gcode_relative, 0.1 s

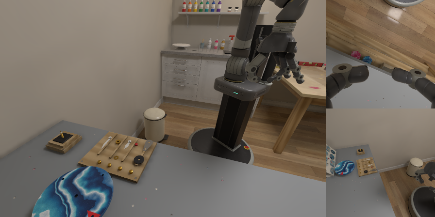R 420 309 286, 0 0 -100, -86 50 0, 34, tips 0 -30 158, 30 125 157, 0 27 160, -30 125 157. Base. Camera 1077 529 486, -52 -69 -50, -81 59 1

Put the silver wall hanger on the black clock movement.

G91 G1 X0.0 Y0.0 Z0.0 A0.0 B0.0 C0.0 S34.3
M100 (base) 28.0 -0.3 -1.6
